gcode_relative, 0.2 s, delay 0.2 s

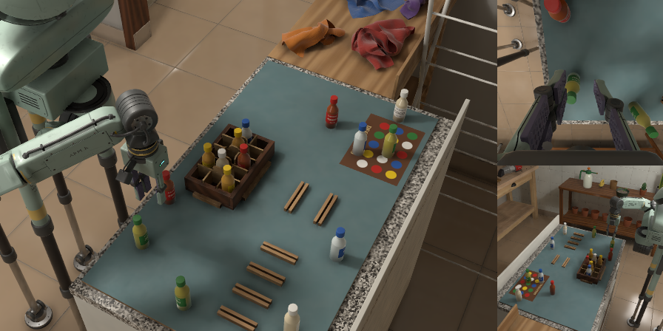R 457 -83 163, 0 1 -100, 100 0 0, 36. Base. Camera 1096 -781 1273, -33 58 -74, 87 49 0

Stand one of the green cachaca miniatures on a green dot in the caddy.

G91 G1 X-3.6 Y-7.6 Z-10.3
